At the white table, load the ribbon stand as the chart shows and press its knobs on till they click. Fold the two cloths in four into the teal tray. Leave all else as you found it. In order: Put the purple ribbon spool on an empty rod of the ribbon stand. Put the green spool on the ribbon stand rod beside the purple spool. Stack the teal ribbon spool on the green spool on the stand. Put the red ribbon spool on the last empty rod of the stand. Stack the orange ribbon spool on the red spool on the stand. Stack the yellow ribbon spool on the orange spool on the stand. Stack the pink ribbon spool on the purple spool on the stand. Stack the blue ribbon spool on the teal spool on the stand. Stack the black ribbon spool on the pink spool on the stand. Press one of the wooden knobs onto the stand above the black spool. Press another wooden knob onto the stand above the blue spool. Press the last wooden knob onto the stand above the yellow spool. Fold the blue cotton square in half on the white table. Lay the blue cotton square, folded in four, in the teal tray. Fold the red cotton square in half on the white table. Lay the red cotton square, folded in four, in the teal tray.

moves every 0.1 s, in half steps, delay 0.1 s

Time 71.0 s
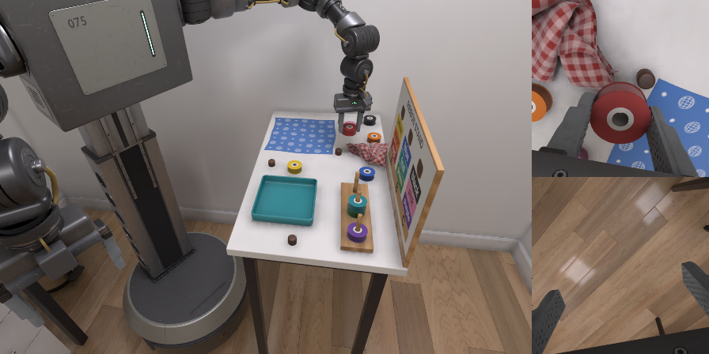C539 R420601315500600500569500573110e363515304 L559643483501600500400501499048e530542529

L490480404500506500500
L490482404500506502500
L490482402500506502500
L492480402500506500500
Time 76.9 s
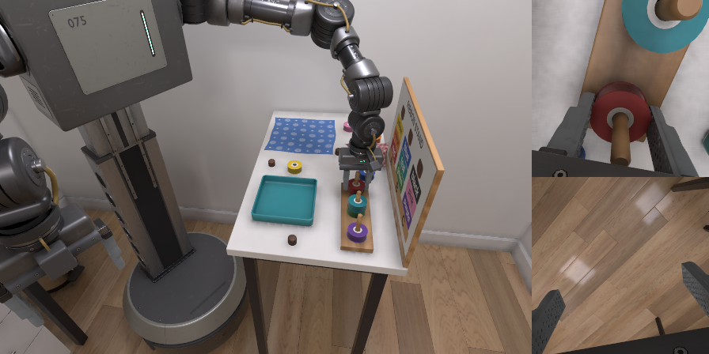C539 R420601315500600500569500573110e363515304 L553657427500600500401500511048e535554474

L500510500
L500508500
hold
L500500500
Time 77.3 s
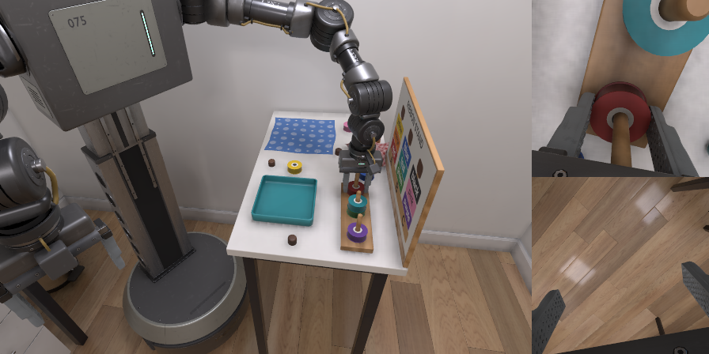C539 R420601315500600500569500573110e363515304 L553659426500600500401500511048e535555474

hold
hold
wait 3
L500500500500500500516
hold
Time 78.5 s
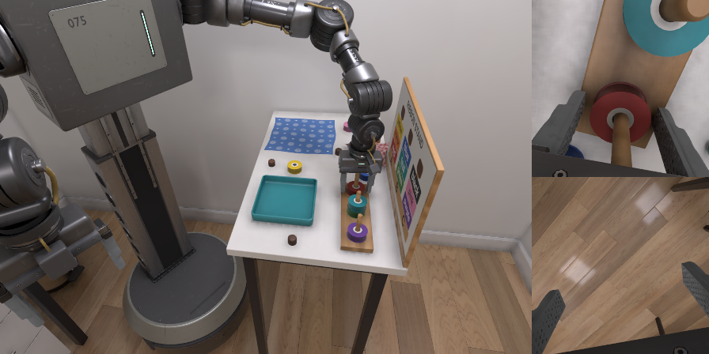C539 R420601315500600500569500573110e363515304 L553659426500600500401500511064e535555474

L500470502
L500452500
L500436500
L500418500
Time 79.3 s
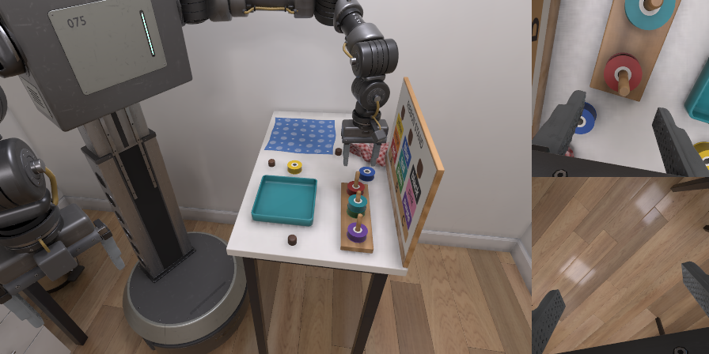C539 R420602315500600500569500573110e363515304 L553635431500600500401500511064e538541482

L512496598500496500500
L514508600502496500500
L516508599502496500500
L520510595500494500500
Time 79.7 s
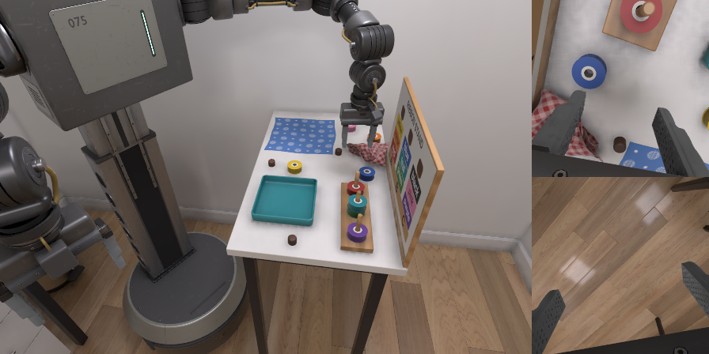C539 R420601315500600500569500573110e363515304 L556634451500600500400500508064e538539500

L524510596500494500500
L528512598500494500500
L528512596500494500500
L528512596500494500500e481496558
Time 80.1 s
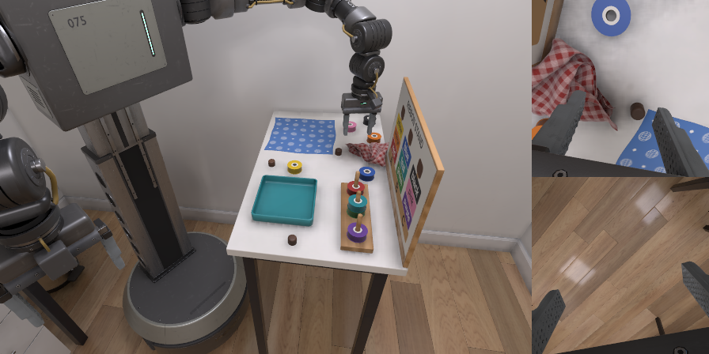C539 R420601315500600500569500573110e363515304 L562637471500600500400500504064e535540517

L529512594500494500500
L540514586500494500500
L551518579
L568524567500496500500
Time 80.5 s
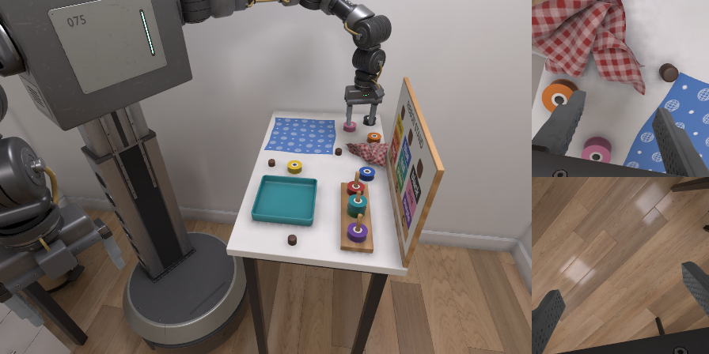C539 R420601315500600500569500573110e363514304 L569640490500600499400500499064e531540527

L576530550
L575546532502498498500
L562562518502498498500
L537570509
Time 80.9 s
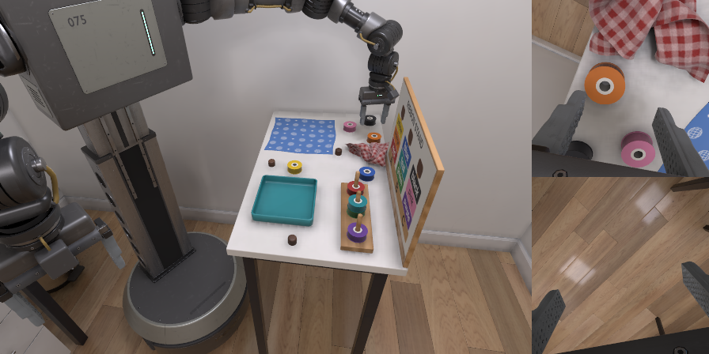C539 R420601315500600500569500573110e363514304 L584648500499600500400499497064e533545520

L516568502
L502556498
L500542498
L500528498
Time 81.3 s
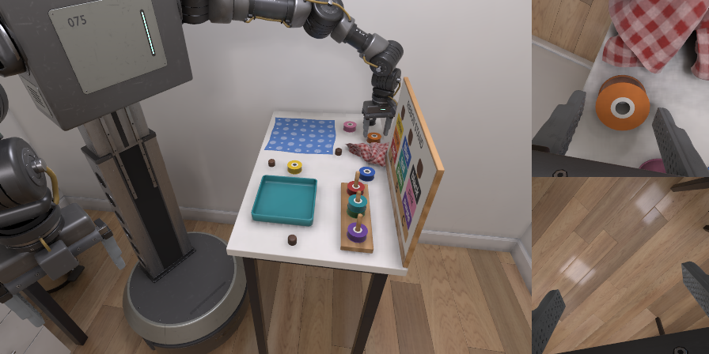C539 R420601315500600500569500573110e363514304 L588661501499600500400499497064e535557508

L498520498
L500512498
L500510500
hold
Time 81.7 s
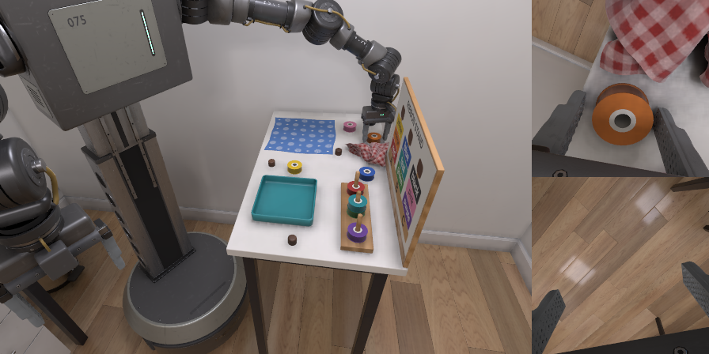C539 R420601315500600500569500573110e363514304 L588664501500600500400500497064e534561506

hold
hold
L500500500500500500496
hold
hold
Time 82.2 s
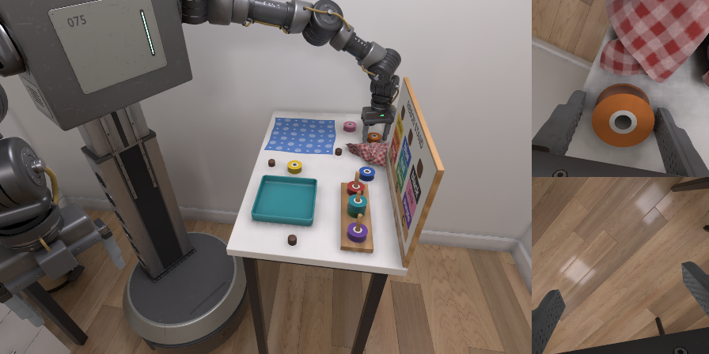C539 R420601315500600500569500573110e363514304 L588665501500600500400500497064e534561505

L498498500500500500496
L498498500500500500496
L500498500500500500496
L500500500500500500496
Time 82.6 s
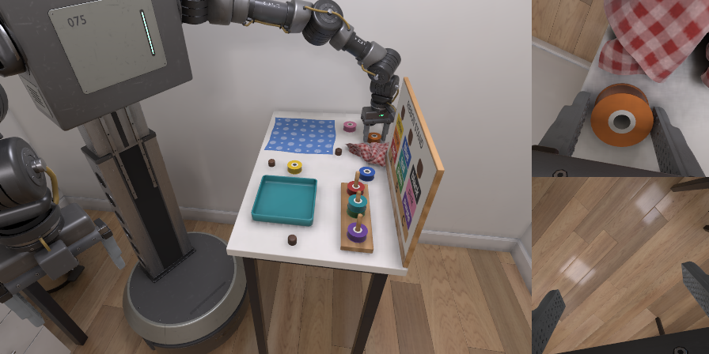C539 R420601315500600500569500573110e363514304 L587665501500600500400500497053e534561506

L500500500500500500496
L500500500500500500496
L500500500500500500496
hold
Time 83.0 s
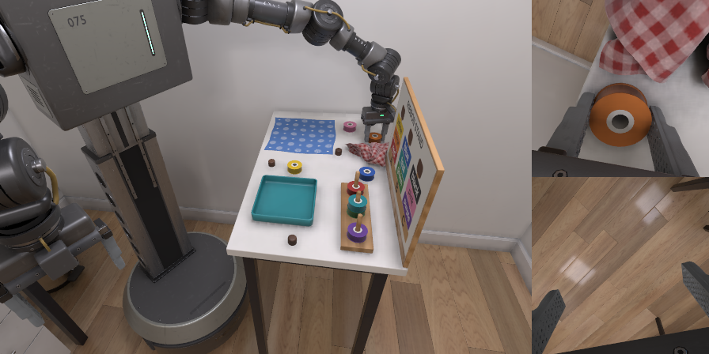C539 R420601315500600500569500573110e363514304 L588665501500600500400500497048e534561505

L500500500500500500496
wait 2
L500486500
L500468500
L498450502
L492434501
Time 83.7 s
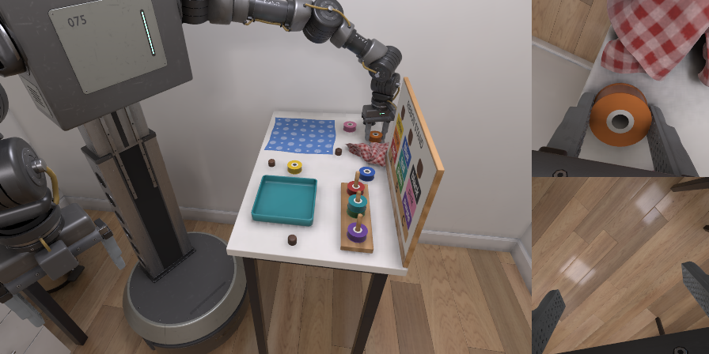C539 R420601315500600500569500573110e363514304 L588662501500600500400500497048e534559507

L476422499
L456418495
L436432478
L423452458500502502500
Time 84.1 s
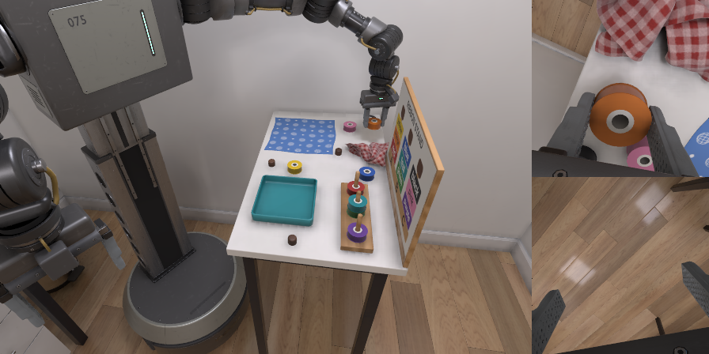C539 R420601315500600500569500573110e363514304 L583647500500600500400500497048e533546520

L425468438500504502500
L435478425500504502500
L453484411500506500500e514488471
L466488401500506500500
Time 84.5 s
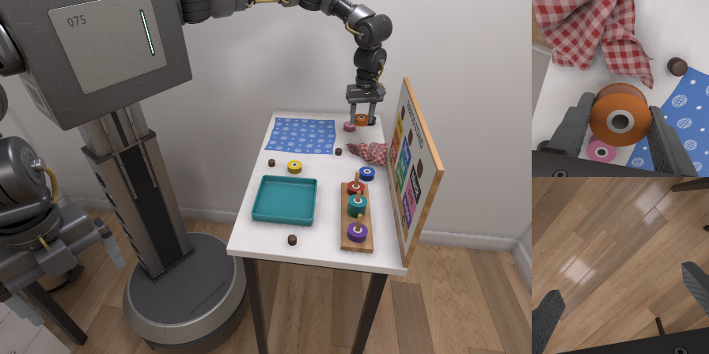C539 R420601315500600500569500573110e363514304 L568639489500600500400500499048e531541528

L472488398500506502500
L472490400500504502500
L472490400500506500500
L472488398500506500500
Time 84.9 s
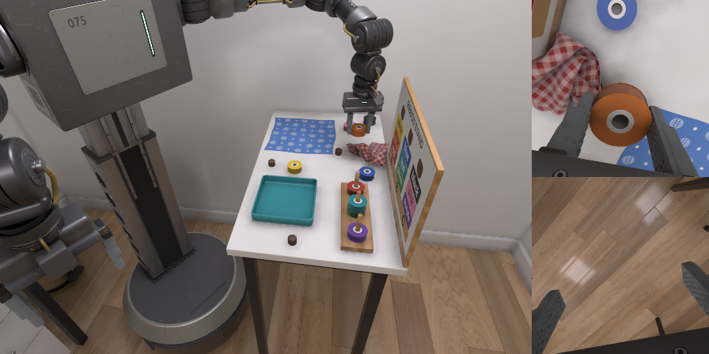C539 R420601315500600500569500573110e363515304 L561636468500600500400500503048e535540515

L474488398498506500500
L476492400498506500500
L480496399e509496410
L482500399500504500500
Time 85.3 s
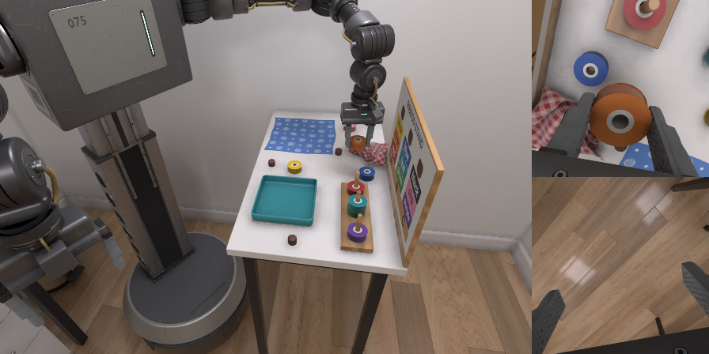C539 R420601315500600500569500573110e363515304 L556634447500600500400500508048e538540499

L487506412500504500500
L488514432500504500500
L495524463
L500528488
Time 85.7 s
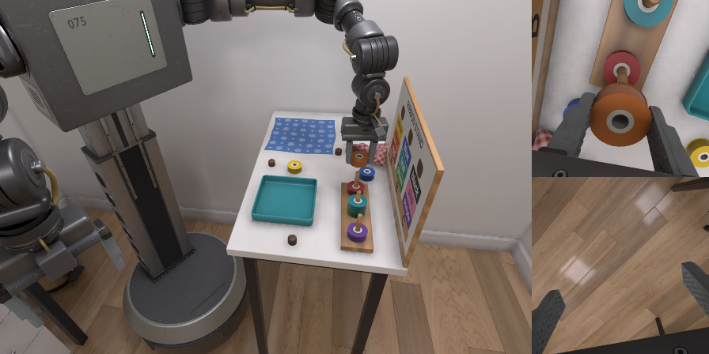C539 R420602315500600500569500573110e363515304 L553636428500600500401500510048e538541481

L500520498
hold
hold
hold
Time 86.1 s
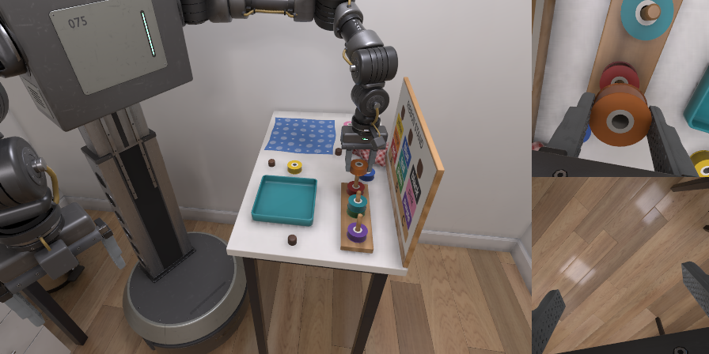C539 R420601315500600500569500573110e363515304 L553640427500600500401500511048e537543479

hold
L500500502
L502504502
L500510502
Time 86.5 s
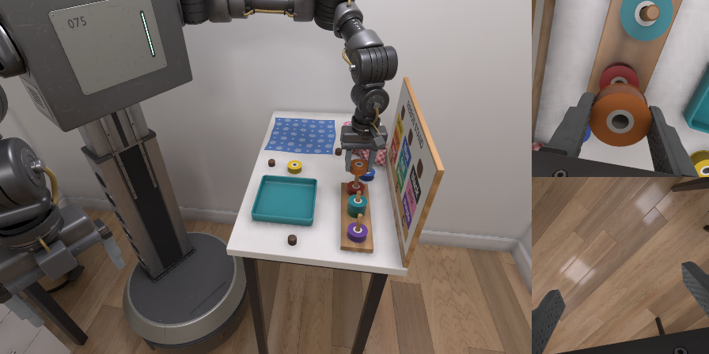C539 R420601315500600500569500573110e363515304 L552640426500600500401500511048e537543479

L500512500
L500510500
L500510500
L498512500
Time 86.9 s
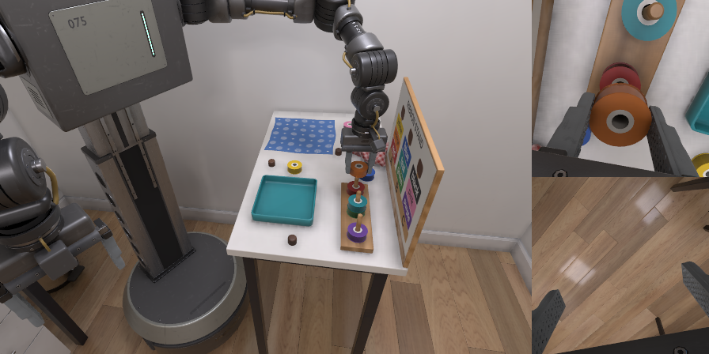C539 R420601315500600500569500573110e363515304 L553642427500600500401500511048e537545479

L498512500
L500510500
L502510500
L500510500
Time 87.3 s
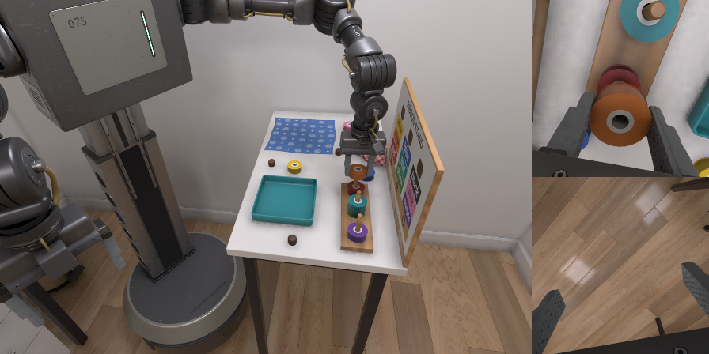C539 R420601315500600500569500573110e363515304 L552644427500600500401500511048e537546478

L500510500
L500512500
L500512500
L498510500
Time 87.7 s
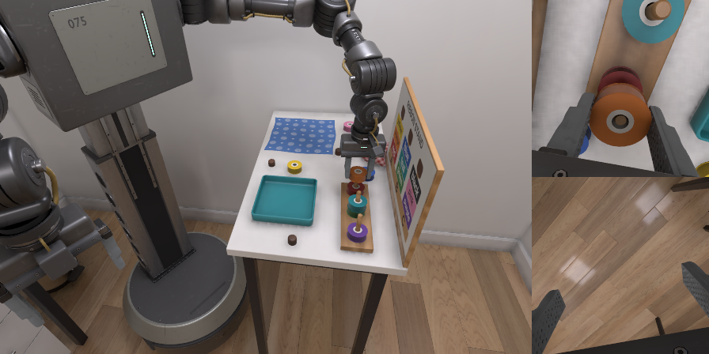C539 R420601315500600500569500573110e363515304 L553647427500600500401500511048e537548477

L500510500
L500510500
L500510502
L500512502
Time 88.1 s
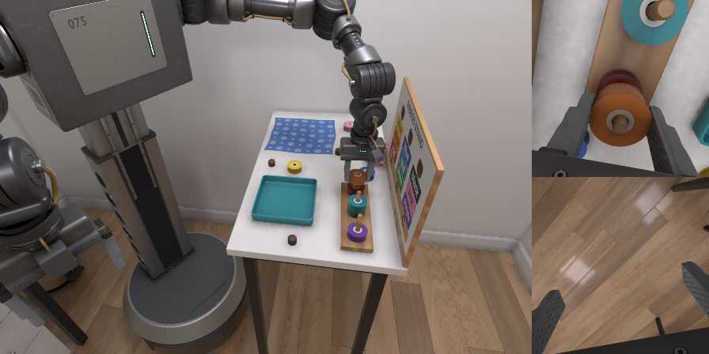C539 R420601315500600500569500573110e363515304 L553649426500600500401500511048e537549477

L500512500
L500512500
L500510500
L500510500
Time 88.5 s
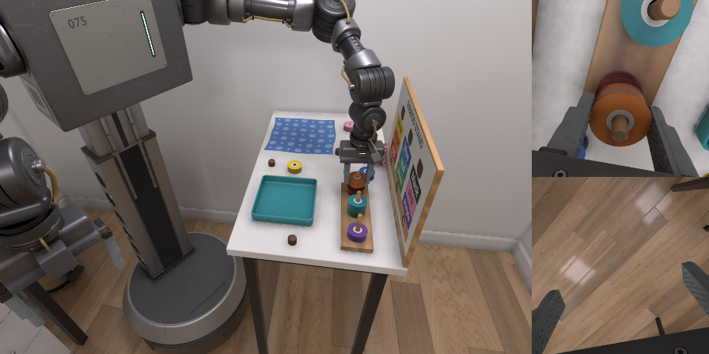C539 R420601315500600500569500573110e363515304 L553651427500600500401500511048e536551476

L500510500
L500510500
L500510500
L500510500
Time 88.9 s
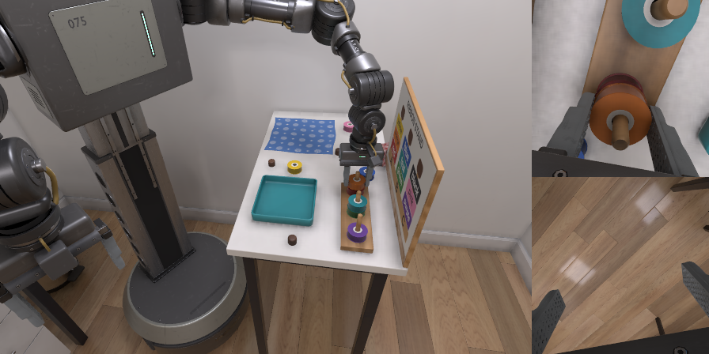C539 R420601315500600500569500573110e363515304 L553654427500600500401500511048e536552476

L500506500
L500500500
hold
hold
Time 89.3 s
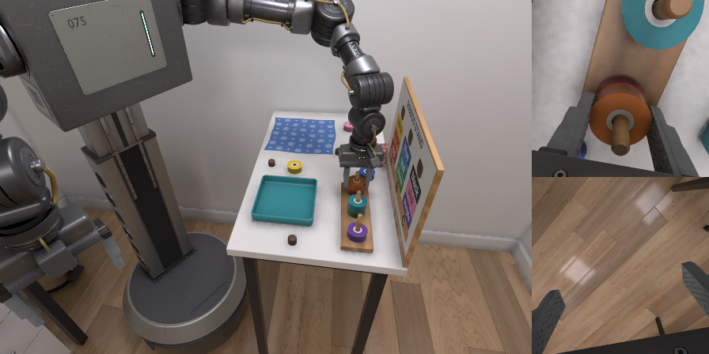C539 R420601315500600500569500573110e363515304 L553655427500600500401500511048e536553476

hold
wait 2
L500500500500500500516
hold
hold
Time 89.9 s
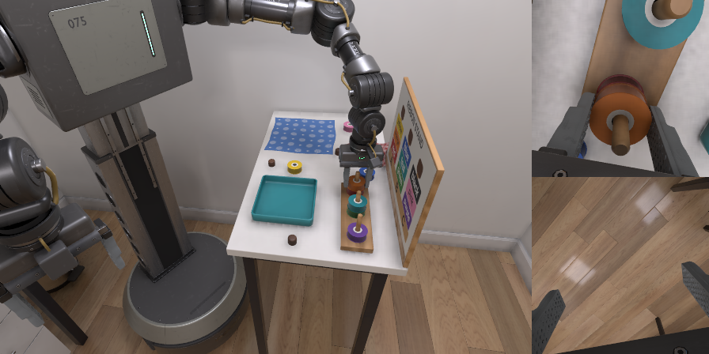C539 R420601315500600500569500573110e363515304 L553655427500600500401500511050e536553476

hold
hold
hold
L500486500
L500468500
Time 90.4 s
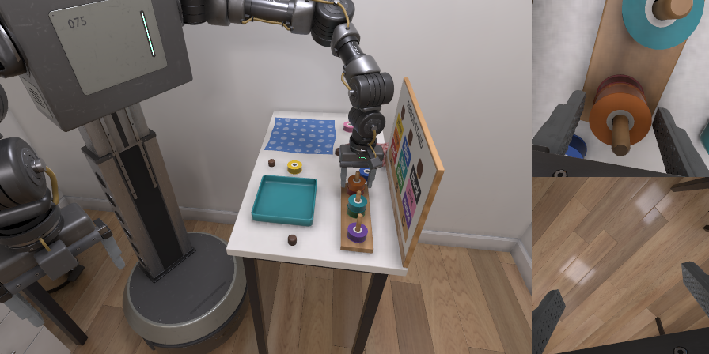C539 R420601315500600500569500573110e363515304 L553654427500600500401500511064e536553476

L500448500
L498434502
L491422509
L477420519
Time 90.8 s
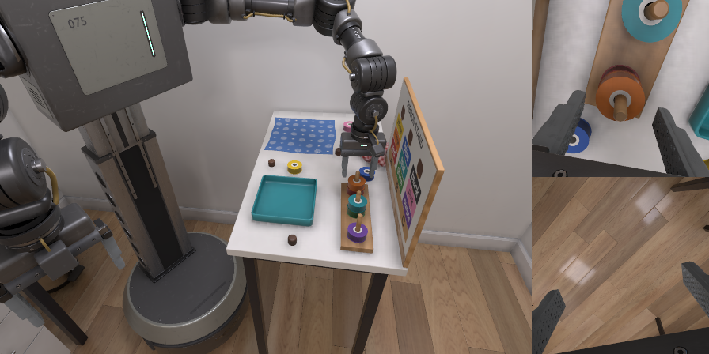C539 R420601315500600500569500573110e363515304 L552643427500600500401500511064e537547478

L455452541
L434492558502498502500
L423516567
L423522569
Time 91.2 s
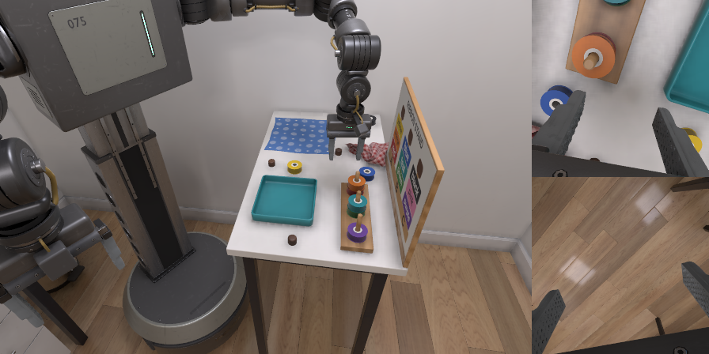C539 R420601315500600500569500573110e363515304 L542635436500600500401500510064e538541489

L423528567
L423532567500498500500e494514550
L423534565
L426534563500498502500
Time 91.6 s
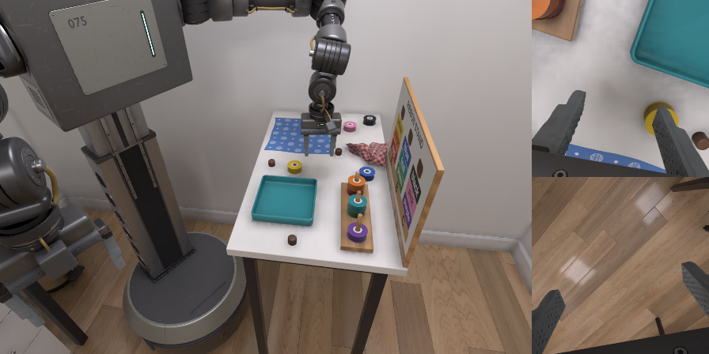C539 R420601315500600500569500573110e363515304 L526641450501600500400501509064e537545502

L428542562502498502500
L437550555
L457560535
L482564516
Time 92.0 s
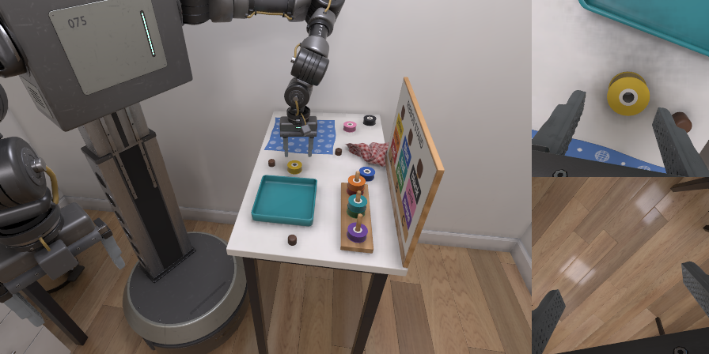C539 R420601315500600500569500573110e363515304 L512651462500600501400500508064e536551509

L496556503
L500542500
L500530500
L500520500498498500500
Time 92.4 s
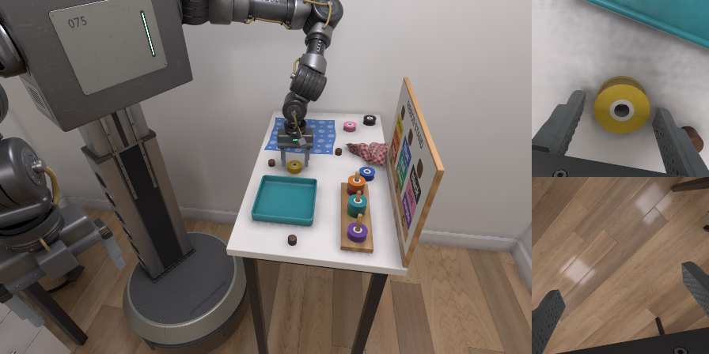C539 R420601315500600500569500573110e363515304 L511662463500600501400499508064e534558509

L500512500
L500508500500500500500
hold
L500502500
